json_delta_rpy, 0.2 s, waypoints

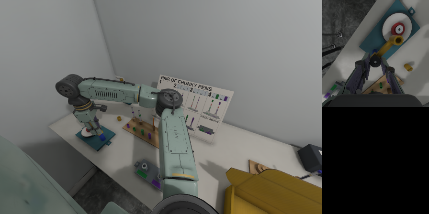R 381 495 907, 0 1 -100, 76 65 0, 28. Base. Camera 231 41 1345, 67 37 -64, 48 -88 0

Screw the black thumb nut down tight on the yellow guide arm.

{"arm": {"position": {"x": -0.1, "y": 0.0, "z": 0.0}, "rotation": {"roll": 0.0, "pitch": 0.0, "yaw": -7.0}, "grip": 0.00}}
